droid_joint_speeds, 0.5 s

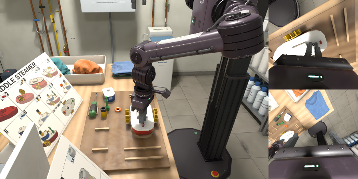R joints 163 28 -129 111 -74 58 -170, 396 -151 437, 0 0 -100, -53 -85 0, 110. L joints 99 66 -119 108 -69 -3 -80, 421 332 80, 0 0 -100, 50 87 0, 9. Torso joints 755. Base. Camera 498 950 615, -6 -84 -53, -100 7 0

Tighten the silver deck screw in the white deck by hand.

[-0.01, 0.01, 0.00, 0.02, 0.01, -0.02, 0.02, 0.00, 0.11, -0.03, -0.17, 0.01, 0.08, 0.02, -1.95, 1.00, 0.006, 0.000, 0.000, 0.000]
